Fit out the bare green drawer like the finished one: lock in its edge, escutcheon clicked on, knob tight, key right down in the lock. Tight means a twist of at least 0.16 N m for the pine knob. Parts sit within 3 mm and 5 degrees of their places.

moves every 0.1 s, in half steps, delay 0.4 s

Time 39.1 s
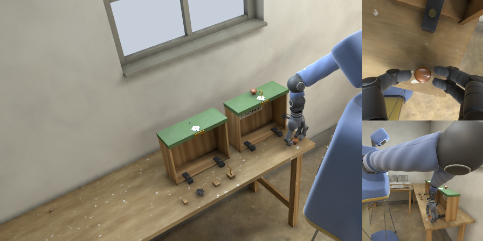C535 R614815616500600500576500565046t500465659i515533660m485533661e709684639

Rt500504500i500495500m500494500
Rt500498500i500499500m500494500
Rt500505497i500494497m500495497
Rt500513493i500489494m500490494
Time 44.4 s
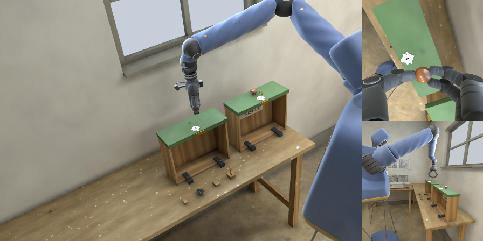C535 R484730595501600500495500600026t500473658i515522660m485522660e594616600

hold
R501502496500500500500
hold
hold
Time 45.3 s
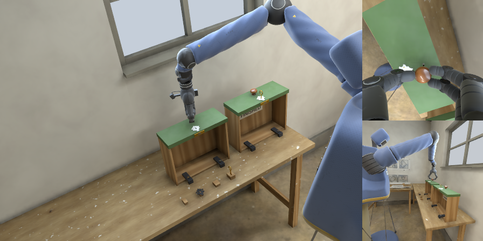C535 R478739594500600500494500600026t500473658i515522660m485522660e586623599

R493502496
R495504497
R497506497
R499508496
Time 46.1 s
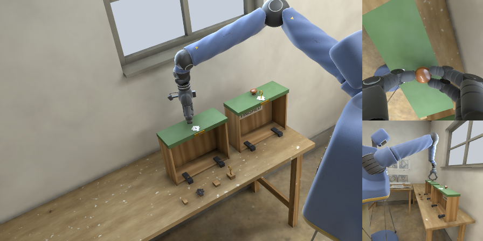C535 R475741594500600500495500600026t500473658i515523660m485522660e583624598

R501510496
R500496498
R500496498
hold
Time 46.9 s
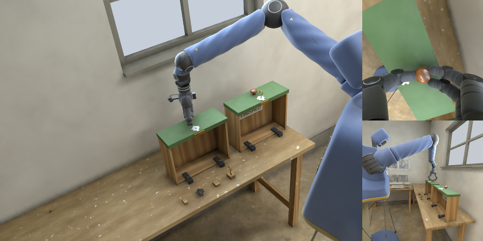C535 R475743594500600500495500600026t500473658i515522659m485522660e583626599

R500498498500584500500
R500498498500602500500
R500500498500606500500
R500498498502604500500
R500498500500604500500
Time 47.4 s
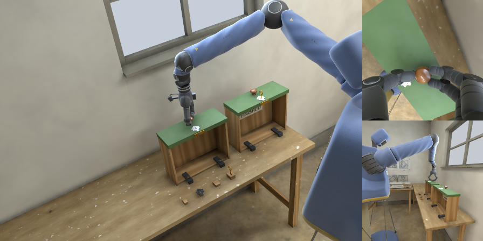C535 R475743594500600500515500599026t500473658i515522659m485522660e583627600

R500498500500604500500
R500498500500604500500
R500500500500604500500e492532510
R500500500500602500500
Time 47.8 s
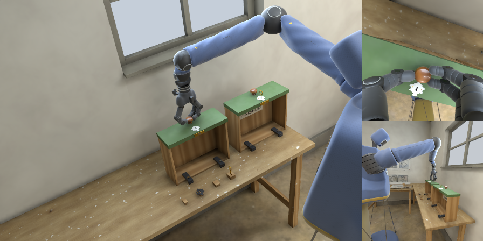C535 R475743594500600500579500561026t500473658i515522659m485522660e583635605

R502498500500600500500
R502498500500598500500
R502498500500598500500
R502498500500600500500e493522505
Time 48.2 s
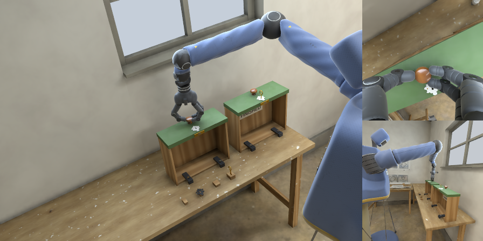C535 R475744594500600500599500489026t500473658i515522659m485522660e583642609

R502498500500600500500e496510501
R504498501500598500500e496506499
R504498501500596500500e498504500
R504498501500596500500e498504500
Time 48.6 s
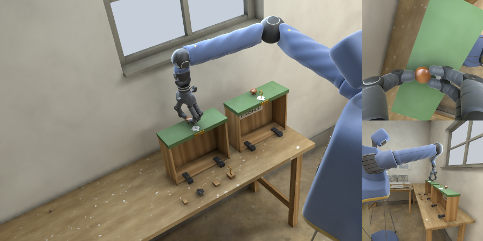C535 R475744594500600500567500426026t500473658i515522659m485522660e583648612

R504498501500596500500e498502500
R504498499500594500500e498508502
R504498499500594500500e498506502
R504498499500594500500e502506502
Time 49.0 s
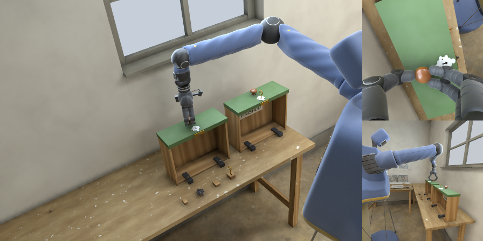C535 R475744595500600500502500400026t500474658i515523659m485522660e582648612

R504498499502596500500e500504500
R504498499502596500500e498504500
R503500497500596500500e498504500
R503500497500594502500m500483491e498506502
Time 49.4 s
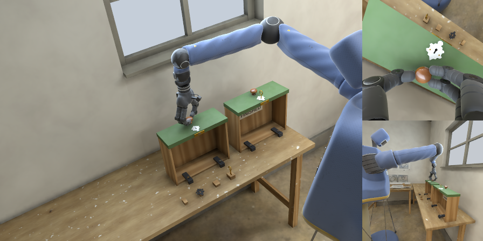C535 R475744595500600500437500422026t500474658i515523659m485522660e582648612

R503498497500594502500e498506502
R502498498500594500500e496506499
R502500498500596500500e496506499
R503500497500598500500e496504499
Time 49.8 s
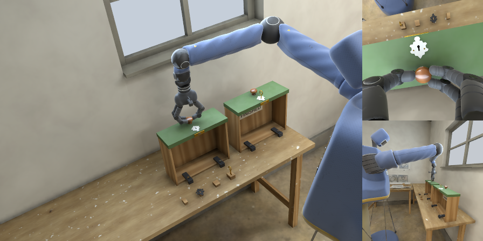C535 R476744595500600500402500482026t500474658i515523659m485522660e582648612

R501498496500592500500e496504499
R500498498502558500500
R502498498502522500500
hold
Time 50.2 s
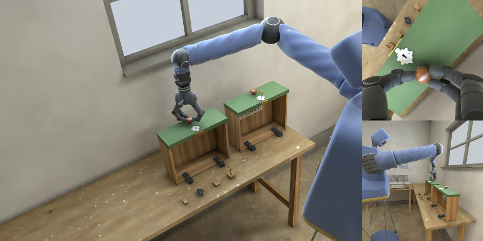C535 R476744594500600500413500549026t500474658i515523659m485522660e583648612

hold
R500498498t500514494i500488496m500487494e497496495
R500498500500496500500t500505498i500496499m500495498e499490494
R500500500500490500500t500499500i500501500m500501500e497490493
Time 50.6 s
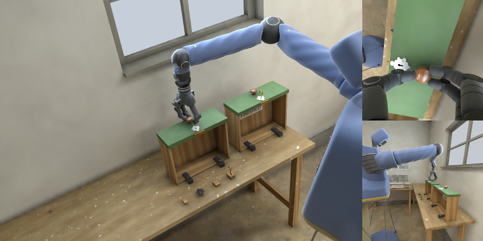C535 R476744594500600500436500577026t500474658i515523659m485522660e582648612

R500500500500480500500t500498500i500502500m500502500
R500500498500448500500t500498500i500503500m500503500
R500500498500416500500t500497500i500504500m500504500
R501496496500400500500t500494500i500508500m500508500e497474485
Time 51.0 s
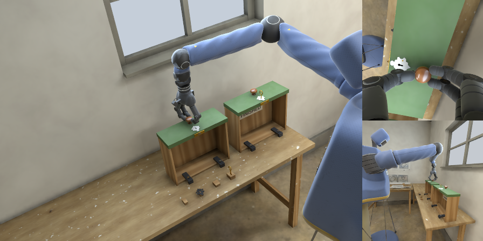C535 R475744594500600500435500576028t500472658i515523660m485522660e583647611

R499496494500396500500
R499496496500396500500t500498500i500504500
R500498498500398500500e498472483
R500498498500398500500
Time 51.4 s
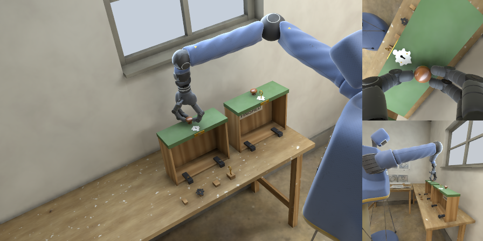C535 R476744595500600500409500541035t500469658i515527660m485526660e583644610

R501496496500398500500
R501496496500398500500e496470479
R500496498500396500500
R501498496500394500500
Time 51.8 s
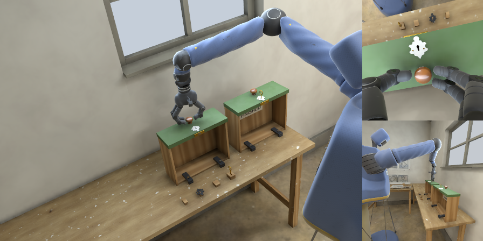C535 R475744595500600500406500466044t500466658i515532660m485532660e583637607

R501498496500394500500e493470474
R500498498500392500500
R498496498500394500500e493466468
R501498496500394500500
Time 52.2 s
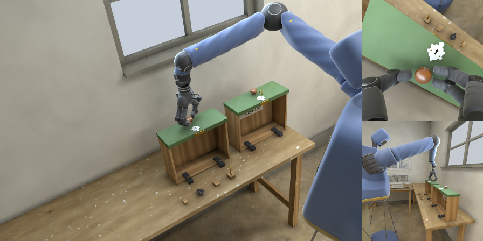C535 R476744595500600500455500411044t500466658i515532660m485532660e583630602

R501496496500394500500
R501498496500394502500e492468463
R500498498500394502500
R500496498500392502500
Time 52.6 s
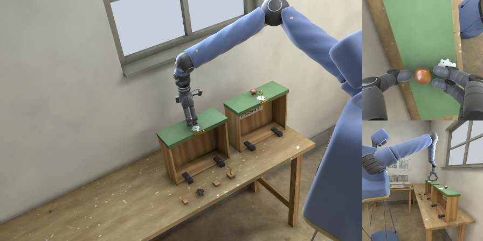C535 R475744595500600500532500405044t500466658i515532660m485532660e582622596

R499496496500392500500
R501496496500394500500
R499498496502394502500e486474454
R500498498500396502500
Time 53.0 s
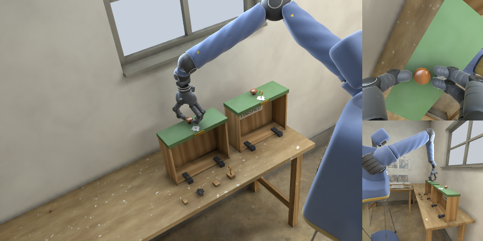C535 R476744595500600500585500447044t500466658i515532660m485532660e581614588

R501496496500400500500e487486466
R500498498500402500500e490498488
R500498498500402500500e494506501
R500498498500404500500e497508505
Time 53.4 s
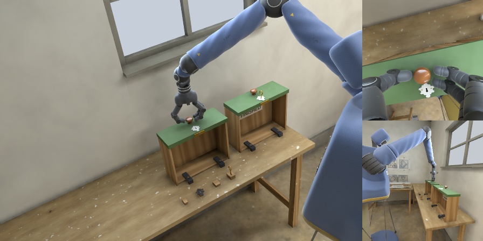C535 R475744595500600500594500533044t500466658i515532660m485532660e579607579

R500496498500404502500e497508505
R501496496500404500500e495506503
R501496496500404500500e494508501
R499498496500404500500e494508501
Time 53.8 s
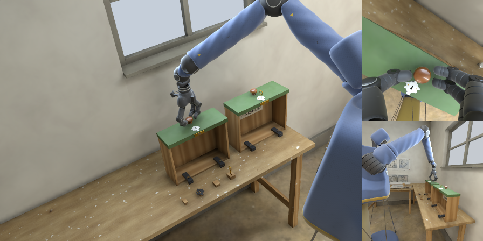C535 R476744595500600500549500587044t500466658i515532660m485532660e578605574

R500498498500434500500
hold
R499498496502496500500
hold
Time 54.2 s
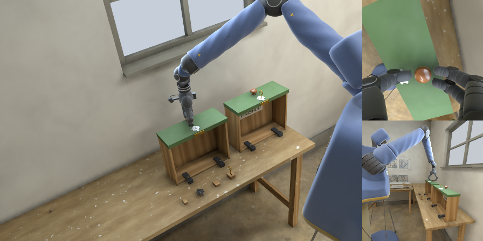C535 R476744595500600500480500598044t500466658i515532660m485532660e578604574

R501498496500500500500
R500498498i500498500m500498500
Rt500508500i500489500m500489500
Rt500509500i500488500m500488500
